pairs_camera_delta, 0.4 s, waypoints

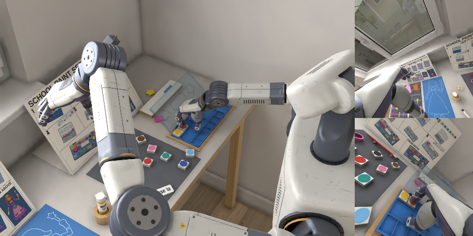R 43 30 1820, 0 72 70, -85 -37 38, 41, tips 15 18 124, 23 74 125, 6 74 125, -10 40 66, -21 39 60. L -243 1 1145, 1 72 69, 98 14 -16, 96, tips 15 12 123, 21 -106 124, 4 -106 125, -13 -107 122, -28 -104 102. Base. Camera 1310, -1 -72 -69

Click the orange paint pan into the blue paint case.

R: position x=+2 y=+10 z=+9 rotation rx=-0.3 ry=+0.4 rz=-0.3 grip=+2 thumb thumb_x=+0 thumb_y=+0 thumb_z=+0 index index_x=+1 index_y=+2 index_z=+1 middle middle_x=+0 middle_y=+3 middle_z=+1 ring ring_x=+0 ring_y=+0 ring_z=+0 little little_x=+0 little_y=+0 little_z=+0 | L: position x=-1 y=-1 z=+2 rotation rx=-0.1 ry=+0.1 rz=-0.1 | base forward=+0 left=+0 turn_left=+0.0
